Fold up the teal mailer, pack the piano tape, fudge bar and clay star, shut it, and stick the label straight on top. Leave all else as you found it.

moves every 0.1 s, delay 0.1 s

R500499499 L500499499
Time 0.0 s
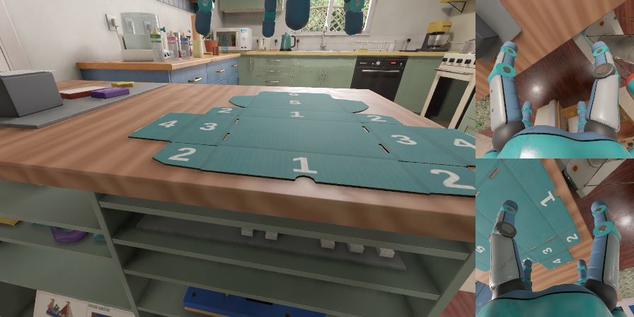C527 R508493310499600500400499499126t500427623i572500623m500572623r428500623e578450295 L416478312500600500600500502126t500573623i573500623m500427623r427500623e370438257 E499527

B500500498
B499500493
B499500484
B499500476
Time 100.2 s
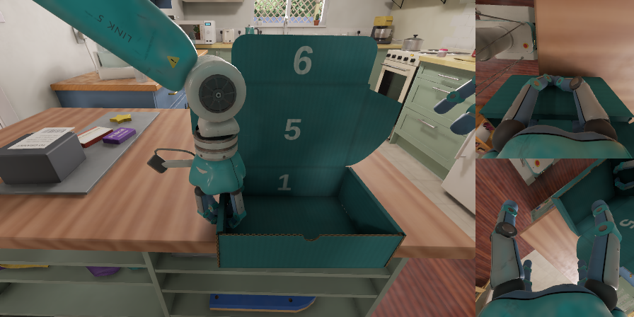C532 R571522301470595509486486598126t500427623i573500623m500573623r427500623e635495250 L489569316500600499427500568010t500505622i506500623m500482622r481500621e437470295 E500531

L479499511
R499499501500500500500 L479499512500501500500t500482487i471500477m500523487r522500488
L479499511t500480485i469500473m500525485r525500486
L479498510t500477482i466500468m500529481r528500482
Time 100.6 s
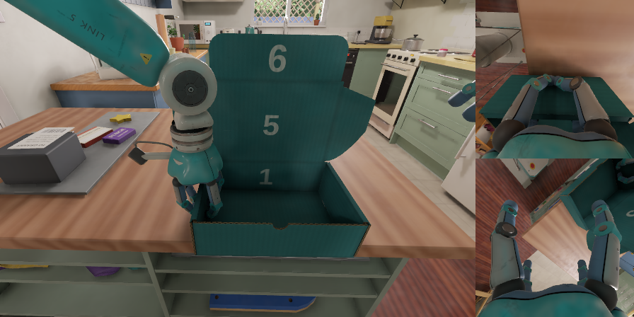C532 R572521301468594510489486598126t500427623i573500623m500573623r427500623e637494246 L478569322500600499428500569010t500505622i506500623m500482622r481500621e429470295 E500531

L479498510501501500500t500476480i464500464m500531478r531500479
L479499511i463500463m500532477r532500478
L479499510i464500464m501531478r531500479
L479498510500500500500t500481486i469500474m501524486r523500487
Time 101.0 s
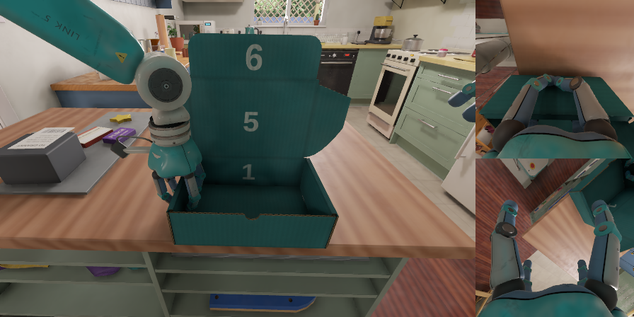C532 R572521301468594510489486598126t500427623i573500623m500573623r427500623e637494246 L470569326500600500428500570010t500505622i505500623m500482622r481500621e424470295 E500531

L479498511t500482487i471500475m501522487r522500488
L480499511500501500500t500480485i468500472m501525485r524500486
R500499499 L486499507t500478482i466500467m501528481r528500482
Lt500475479i463500462m501531478r531500479
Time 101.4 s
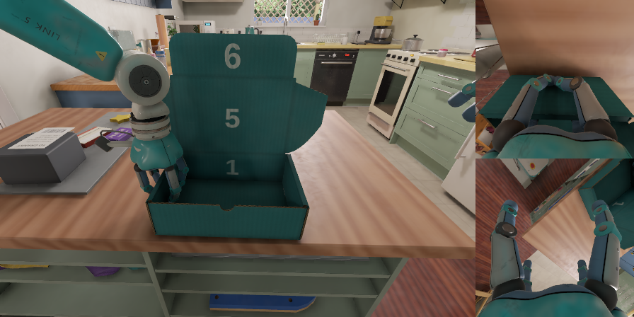C532 R572521301468594510489486598126t500427623i573500623m500573623r427500623e637494246 L461569331500600500429500571010t500505622i505500623m500482622r481500621e418471294 E500531

L499498499m501531478
L500498499m501531478
Lt500478483i466500468m501527483r527500484
Lt500482487i470500475m501522488r521500489
R500499499 Lt500480484i468500471m501524485r524500486
Lt500478483i467500469m501526484r526500485
Lt500481486i470500474m501522488r521500489
Lm501522488
Lm501521488
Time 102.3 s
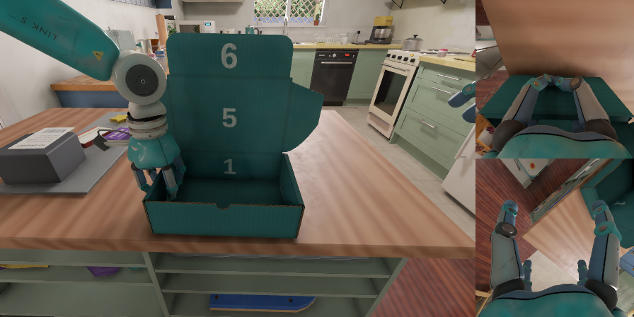C532 R572521300468594510489486598126t500427623i573500623m500573623r427500623e637494246 L461569331499600500429500571010t500505622i505500623m500482622r481500622e417471294 E500531

Lt500482488m501522488
L500498499m501522488 B502500500
Lm501522488 B511500500
Lt500482487i469500473m501521488 B526500500
Lt500480485i467500470m501524486r524500486 B539500500
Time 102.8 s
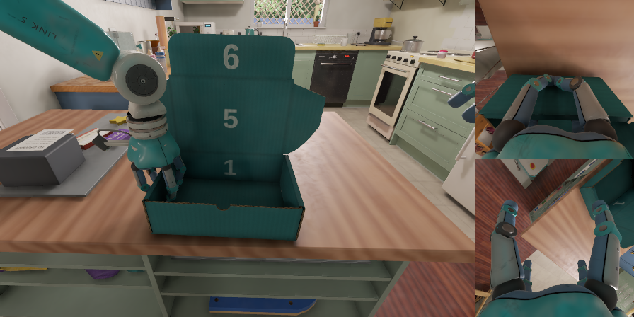C531 R572521301468594511489485598126t500427623i573500623m500573623r427500623e637494246 L461568331499600500429499571010t500505622i505500623m500482622r480500622e417471294 E500531

Lt500479484i466500468m501526484r526500485 B548500500
Lt500482487i468500472m501522488r522500488 B553500500
L500498499t500480486i467500470m501524486r524500487 B553500500
Lt500478483i465500465m501527483r527500484 B546500500
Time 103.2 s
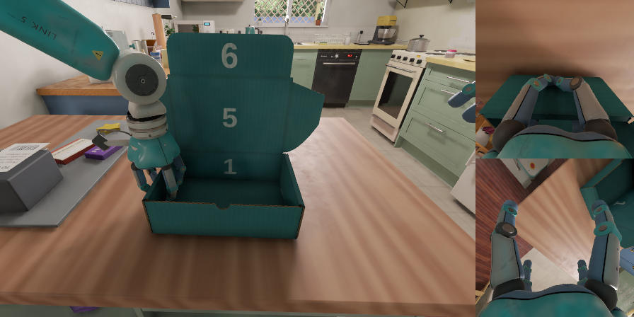C532 R572521301468594510489486598126t500427623i573500623m500573623r427500623e637494243 L461569331499600500429500571010t500505622i505500623m500482622r480500622e417471291 E500531

Lt500476480i462500460m501531479r531500480 B534500500
Lm501531479 B519500500
Li462500459m501531479
Lt500476480m501531479
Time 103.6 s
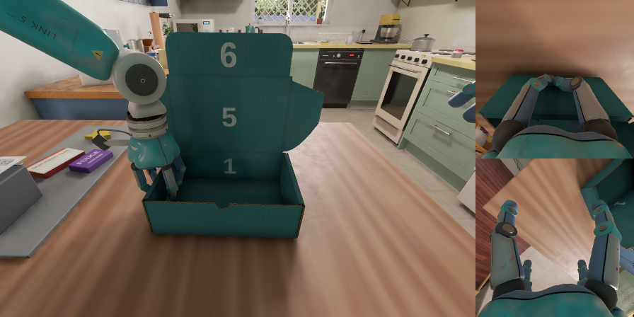C532 R572521300468594510489486598126t500427623i573500623m500573623r427500623e637494245 L461569331500600499429500571010t500505622i505500623m500482622r481500622e417471293 E500531

Lt500478483i464500464m502527483r527500484
Lt500481486i467500470m502523487r522500488
Lt500482487i469500472m502521489r520500490
Lt500480485i466500468m502524486r524500487
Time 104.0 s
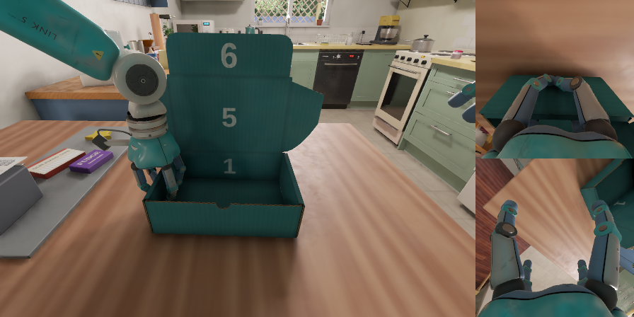C532 R572521300468594510489486598126t500427623i573500623m500573623r427500623e637494246 L461569331499600499429500571010t500505622i505500623m500482622r481500622e417471294 E500531

Lt500481487i467500470m502522488r522500489
Lt500482487i468500471m502521488r520500489
Lm502521488
Lm502521488
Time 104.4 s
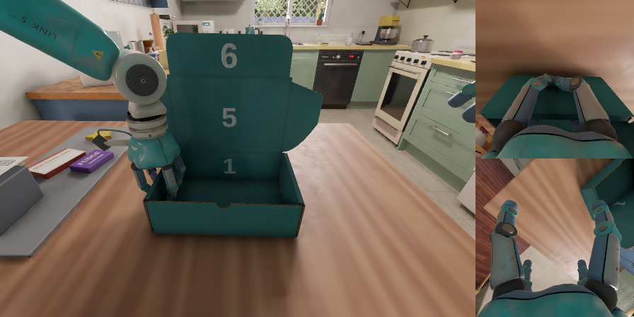C532 R572521301468594510489486598126t500427623i573500623m500573623r427500623e637494246 L461569331499600500429500571010t500505622i505500623m500482622r481500622e417471294 E500531

Lm502521489 E510500
Lm502521489 E534500
Lm502521489 E561500
Lm502521489 E575500
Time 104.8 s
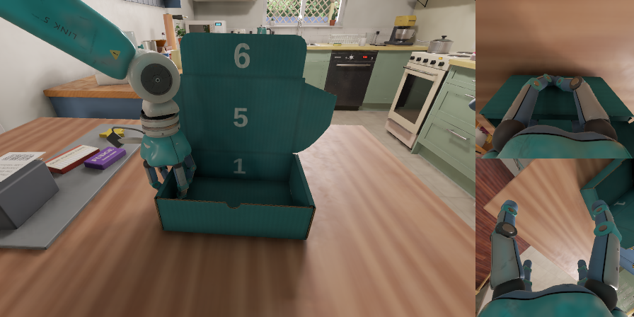C532 R577521295469594513497486599126t500427623i573500623m500573623r427500623e638494236 L469569334499600500435500576010t500505622i505500623m500481622r481500622e423471300 E504531

Lm502521489r520500490 E567500
Lm502521489
Lt500483487i469500470
hold
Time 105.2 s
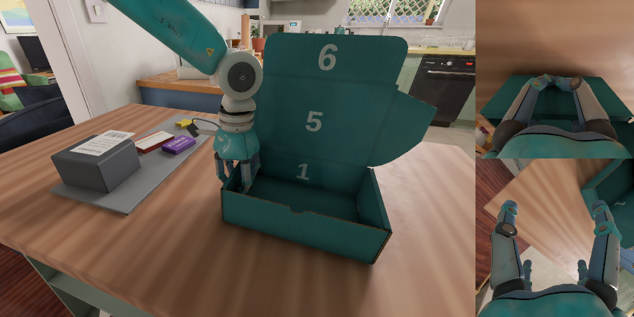C532 R592521272473594520522486596126t500427623i573500623m500573623r427500623e636494199 L498569338499600500456500590010t500505622i505500623m500481622r481500622e444471317 E519531

Lt500484487
Li470500471
hold
Lt500485488
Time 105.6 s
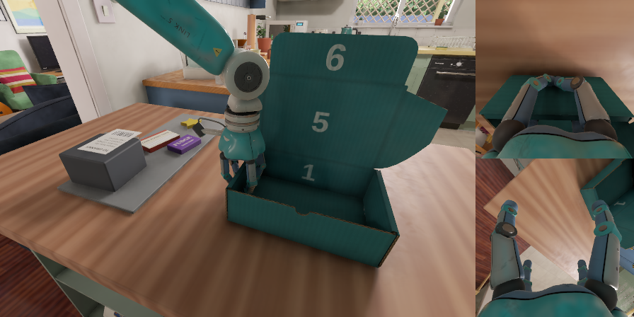C532 R593521271473594521523486596126t500427623i573500623m500573623r427500623e636494198 L499569338499600500458500591011t500506621i505500622m500481622r481500622e446471318 E520531

R500499507502497501500 Lt500492493i481500485m500513494r513500495
R501498528506490505500 Lt500501498i499500499m500502499r502500499
R502498546510483507500 Lt500504499i505500501m500499500r499500500
R503498553512481508500 Lt500505500i506500501m500498500r498500500
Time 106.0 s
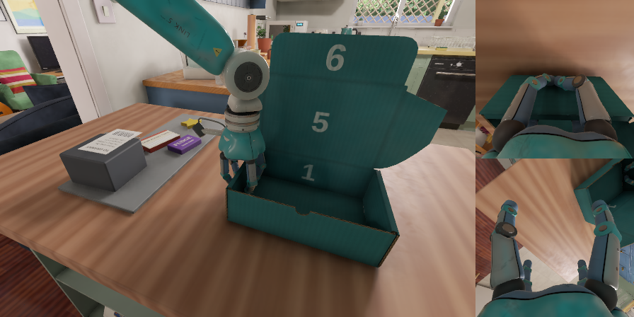C532 R593521279467591523514481597126t500427623i573500623m500573623r427500623e635496201 L499568338500600500458500591014t500508621i507500623m500481622r480500622e446471318 E520531

R503498552512481508500 Lt500505500i506500501m500497500r497500500
R502498551512481508500 Lt500509501i510500500m500494500r493500500
R502498552512481508500 Lt500518502i520500500m500485501r484500501
R503498553512481508500 Lt500518502i520500500m500485501r485500501
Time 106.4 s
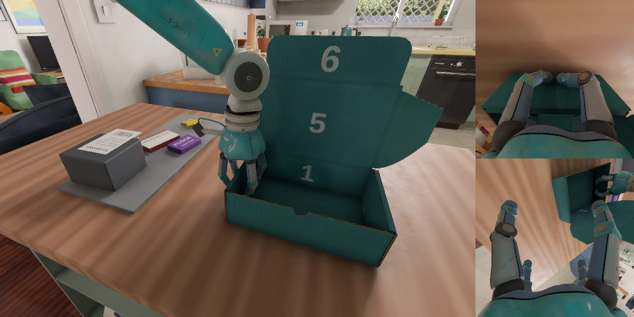C532 R594521302448582525489465593126t500427623i573500623m500573623r427500623e629501218 L499569338499600500458500591027t500516621i516500623m500476622r475500622e445471318 E520531

R503498544510484506500 L500491500t500513501i514500500m500491500r491500500
R501499523506492503500 L499472499m500499500r499500500
L499456498m500503500r504500500
R501498497 L500449498
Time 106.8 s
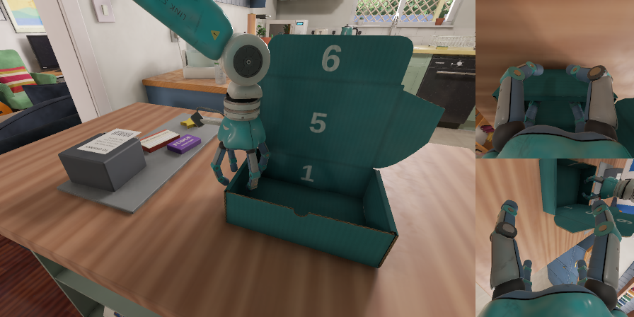C532 R594521317437574523476453585126t500427623i573500623m500573623r427500623e621499235 L499561338500600500457500590053t500532622i532500623m500465623r464500623e444467318 E520531

L500457499
L499478500
L500494499t500499501i499500500
L500498499
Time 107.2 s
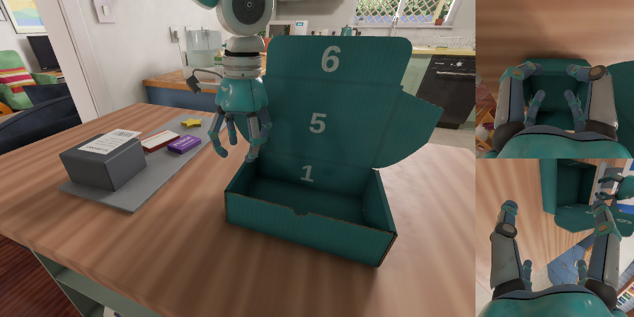C532 R594520317437574524476453585126t500427623i573500623m500573623r427500623e621499234 L499547338500600500457500590051t500533623i533500623m500468623r468500623e441457318 E520531

hold
hold
hold
R499498499
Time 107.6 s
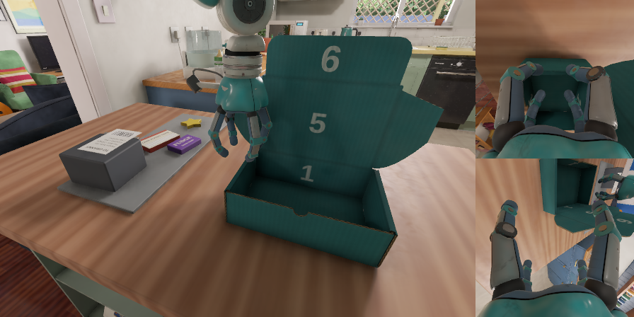C532 R594520317438574524476453585126t500427623i573500623m500573623r427500623e621499235 L499547338500600500457500591050t500532623i532500623m500468623r468500623e441456318 E520531

hold
hold
L478497511505511501500t500502500i502500500m500498500r498500500
L456495523509523502500t500511500i511500500m500490500r490500500
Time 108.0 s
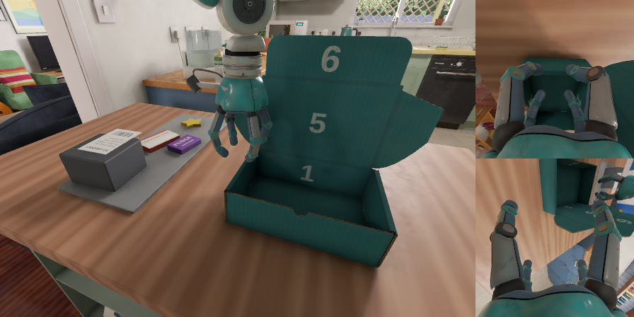C532 R594520317438574524476453585126t500427623i573500623m500573623r427500623e621499235 L498547338499600501459499591050t500532623i532500623m500468623r468500623e440457318 E520531

L447494527510527503500t500519500i519500500m500482500r481500500
L447494527510527503500t500524500i525500500m500476500r475500500
L449494528511528503500t500527500i527500500m500473500r473500500e460489494
L450494528511528503500t500517499m500480499e460491492
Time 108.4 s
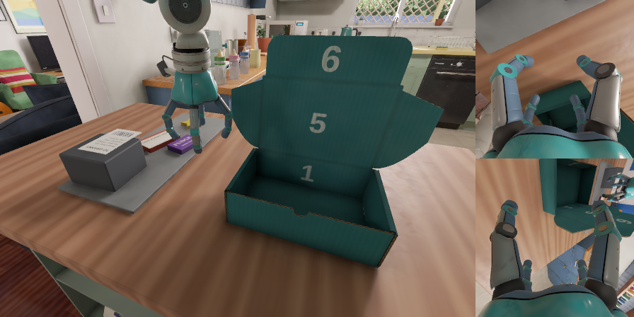C532 R594520317438574524476453585126t500427623i573500623m500573623r427500623e621499235 L475545351498599516499484599093t500554624i553500624m500448624r447500624e424452317 E520531

L452494530511529503500t500510499r489500499e461495491
L457494533511529503500i504500499e466499491
L464495535511529503500t500501500m500498500e472503492
L470494537511530503500e477505493
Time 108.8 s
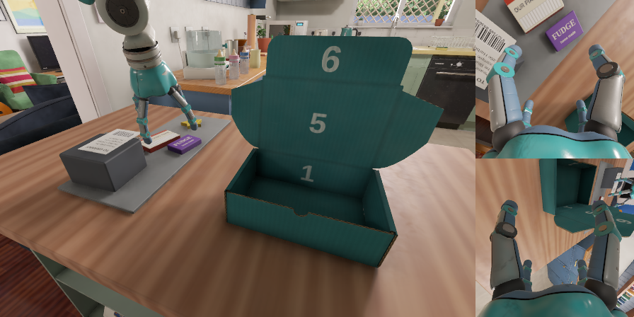C532 R594520317438574524476453585126t500427623i573500623m500573623r427500623e621499235 L456543365504595532541469586123t500569623i568500624m500432623r432500623e408450314 E520531

L476494538512530503500
L481494539512529503500
L486494539511529503500
L489494539511528503500e491527501
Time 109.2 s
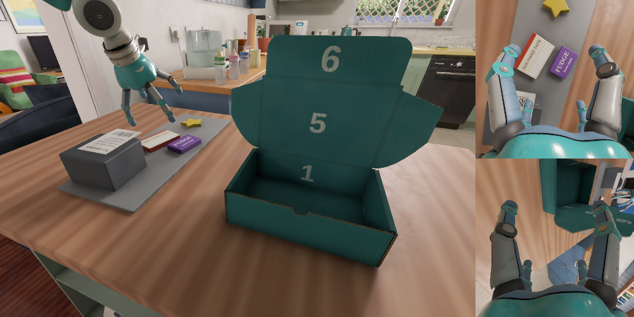C532 R594520317438574524476453585126t500427623i573500623m500573623r427500623e621499235 L446541382517589543574460554123t500568623i568500623m500431623r432500623e400453311 E520531

L492497538511527503500e493537502
Re501499500 L492501536510526503500e499544503
L493513529509522502500e506545503
L495535519506514501500e514547503
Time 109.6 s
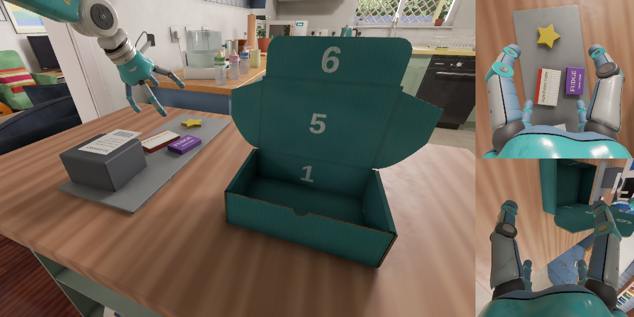C532 R594520317438574524476453585126t500427623i573500623m500573623r427500623e621499234 L442542399530583546590459516123t500568623i568500623m500431623r432500623e398468312 E520531

L497539509504507501500
L499522502
L499502500
hold
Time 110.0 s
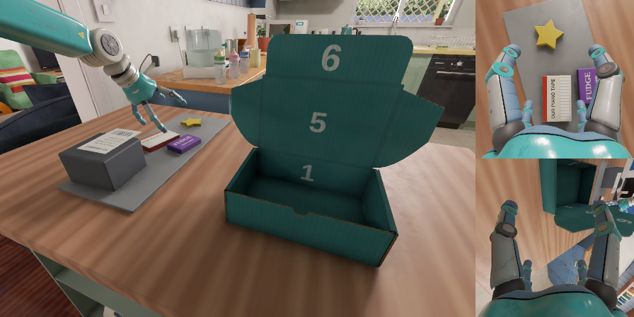C532 R594520317438574524476453585126t500427623i573500623m500573623r427500623e621499234 L441554402534582546591459505123t500568623i568500623m500431623r432500623e403483313 E520531

hold
L500515502t500498500i497500501m500503501r503500501
L501529503t500491502i489500503m500511503r512500503
L501528501t500497500i496500501m500504501r504500501
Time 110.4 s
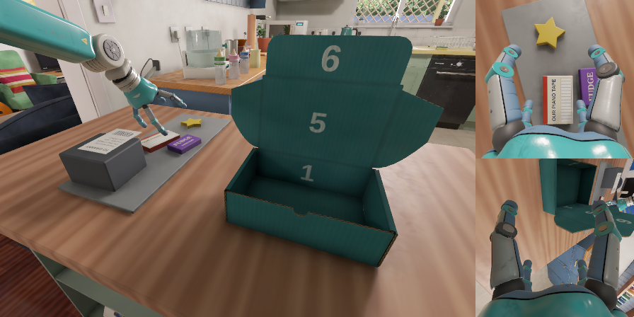C532 R594520317438574524476453585126t500427623i573500623m500573623r427500623e621499235 L441558403534582546591459505120t500567623i567500624m500433624r433500624e404485313 E520531

L500516500t500492501i488500502m500512502r512500502
L499508499t500487501i479500501m500521501r520500501
Lt500485501i477500501m500523501r522500501
Lt500508498i512500497m500489497r489500497
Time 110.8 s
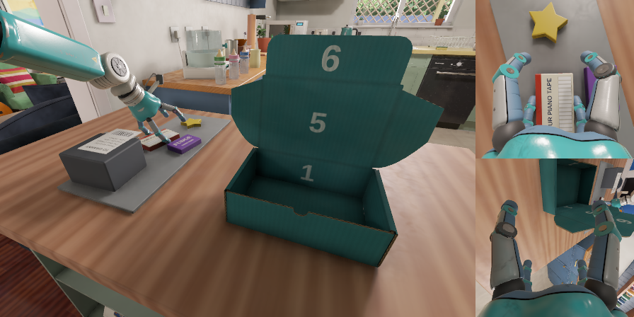C532 R594520317438574524476453585126t500427623i573500623m500573623r427500623e621499234 L442565403534582546591460505095t500554625i549500626m500445626r445500626e409493313 E520531

Lt500514498m500486496r486500496
Lm500485496r485500496
L499499499t500505499m500488496r494500498
Lm500491497r500500501
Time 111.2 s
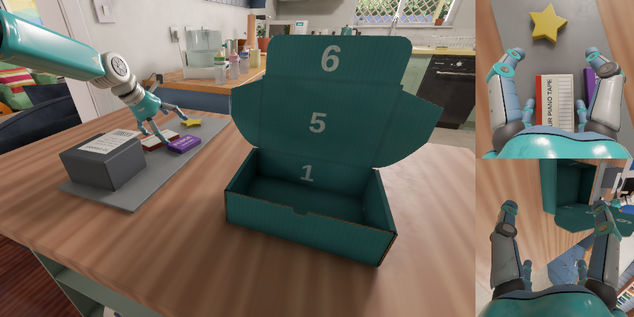C532 R594520317438574524476453585126t500427623i573500623m500573623r427500623e621499235 L442565403534582547591460505116t500565623i564500624m500435623r432500622e409492313 E520531

Lr503500501
Lt500496500i498500500m500500499r505500501
L499501498t500486500i489500500m500512501r512500500
L499501497t500488500i488500500m500515501r512500500
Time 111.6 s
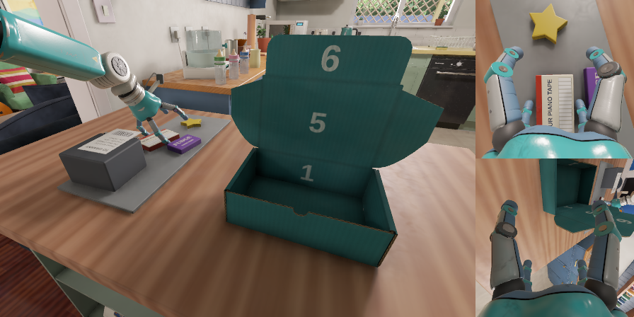C532 R594520317438574524476453585126t500427623i573500623m500573623r427500623e621499234 L441565403533582547592460505112t500560623i562500623m500435622r438500623e409492313 E520531

L500501496i488500500m500516501r512500500
L500500496t500497500i495500500m500507501r505500500
L500499496t500497500i495500500m500500501r499500500
L500500496t500496500r499500500
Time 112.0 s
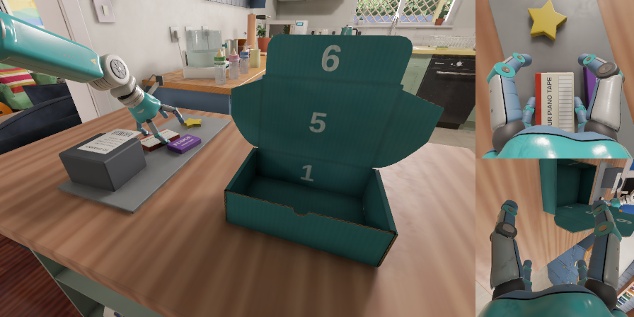C532 R594520317438574524476453585126t500427623i573500623m500573623r427500623e621499234 L442566402534582547591460505094t500552623i551500623m500444623r444500623e408492313 E520531

Lt500504500i495500500m500508500r507500500
L500500497t500503501i492500500m500512500r512500501
Lr512500501
Li495500500
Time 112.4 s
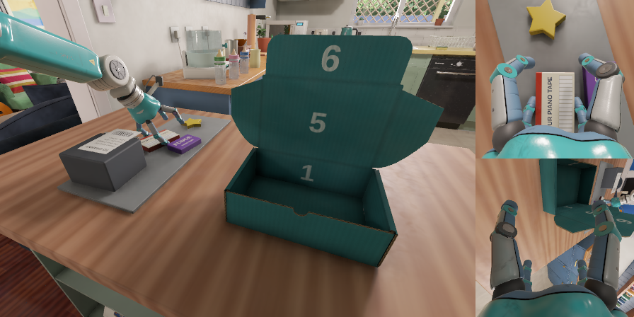C532 R594520317438574524476453585126t500427623i573500623m500573623r427500623e621499234 L442566401533582547591460505094t500554624i545500623m500446623r445500623e407492313 E520531

Lt500499500
hold
hold
hold
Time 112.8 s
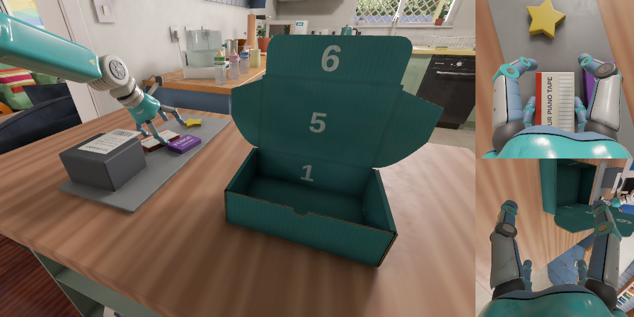C532 R594520317438574524476453585126t500427623i573500623m500573623r427500623e621499234 L442566401534582547591460505093t500553624i542500623m500446623r445500623e407492313 E520531

hold
L500491499
L500480499
L500459501
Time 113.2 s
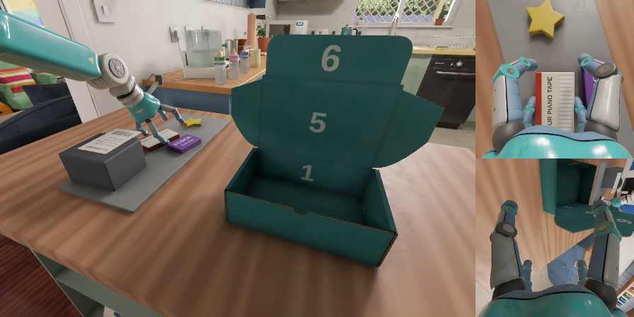C532 R594520317438574524476453585126t500427623i573500623m500573623r427500623e621499234 L442562401534582547591460505093t500553624i542500623m500446623r445500623e405489313 E520531

L501444498
L506441489500499500500
L513451477
L523472463500498500500
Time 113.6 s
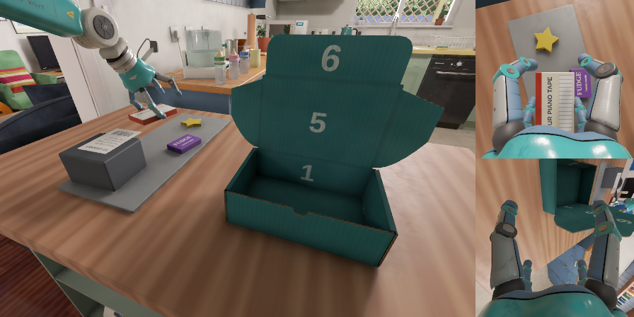C532 R594520317438574524476453585126t500427623i573500623m500573623r427500623e621499234 L445540397533582547591459506093t500553624i542500623m500446623r445500623e396471311 E520531

L530491451500497500500
L534500446499497500500
L534501446499496500500
L535501446499496500500
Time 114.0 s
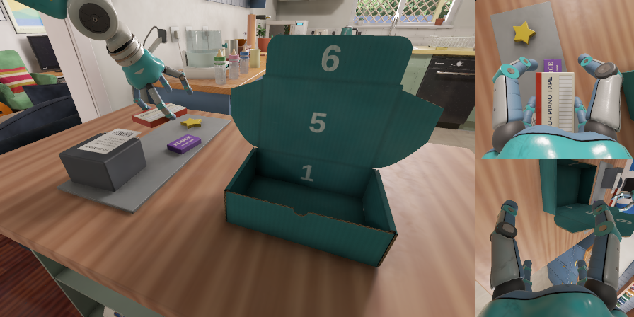C532 R594520317438574524476453585126t500427623i573500623m500573623r427500623e621499234 L459539375531582548591460510093t500553624i542500623m500446623r445500623e393461309 E520531

L535501447500496499500
L536501449500497499500
L539501451500497500500e518510510
L543501455500496500500e532509515
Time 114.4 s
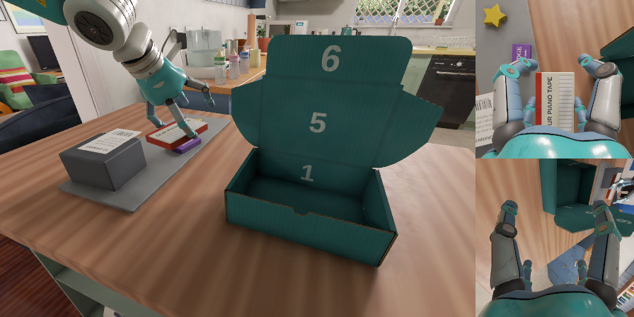C532 R594520317438574524476453585126t500427623i573500623m500573623r427500623e621499235 L475540353529582550590460515093t500553624i542500623m500446623r445500623e397464312 E520531

Re499501500 L548501460500496500500e541512516
L551502466499496500500e550514516
L554503470499496500500e555515513
L558499477500496500500e560512509
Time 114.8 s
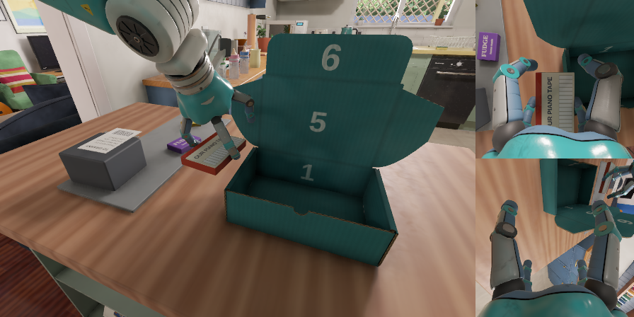C532 R594520317438574524476453585126t500427623i573500623m500573623r427500623e621499235 L498540338526582551589459520093t500553624i542500623m500446623r445500623e418469318 E520531

R500498498 L559501481500496500500e564514503
L560502483500496500500e564514497
L560502483500496500500e562511492
L560501484500496499500e562511486
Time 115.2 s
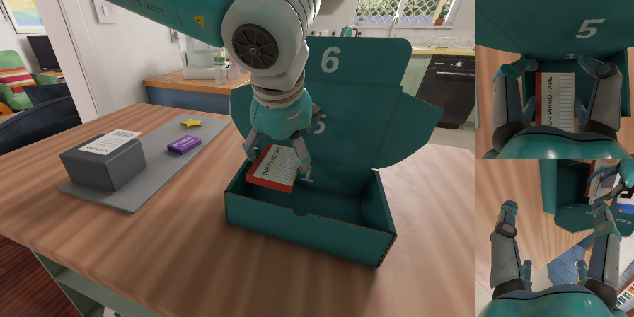C532 R594521317438574524476453585126t500427623i573500623m500573623r427500623e621500234 L521543332522582553588460525093t500553624i542500623m500446623r445500623e439475319 E520531

L556501485500496499500
L534500490
L510499495
hold
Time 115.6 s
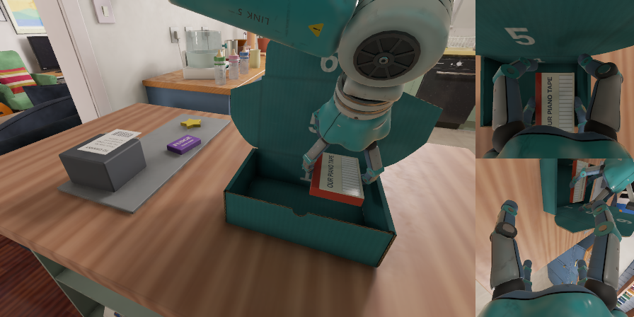C532 R594521317438574524476453585126t500427623i573500623m500573623r427500623e621500234 L539543327520582554587459529093t500553624i542500623m500446623r445500623e461478313 E520531

hold
L500499499
hold
hold
